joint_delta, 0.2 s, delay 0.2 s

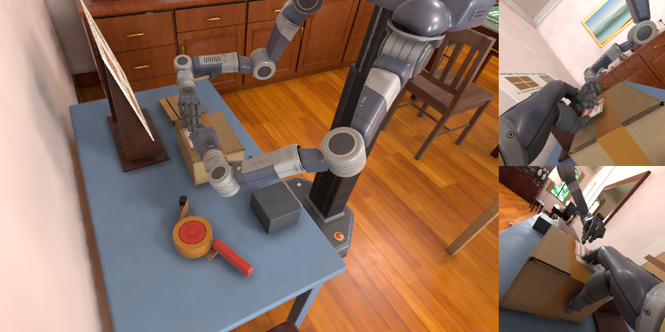R joints 37 28 -24 60 79 -92 -95, 498 -172 96, 12 51 -85, 19 83 52, 96, tips 15 -12 123, 21 103 125, 4 105 126, -13 107 122, -28 104 102. L joints 23 60 -98 43 -12 68 63, 520 -29 150, -4 -72 -69, 6 69 -72, 14, tips 15 -32 125, 24 -61 125, 7 -61 126, -10 -40 66, -22 -39 59. Torso joints 628. Base. Camera 771 687 825, -35 -60 -72, -89 45 7

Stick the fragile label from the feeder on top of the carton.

R499501497498490504502490t500500500i499489503m500495500r500500500 L534524495543495495526499t500499500i500500500m500500500r500500500l500500500 B500500500
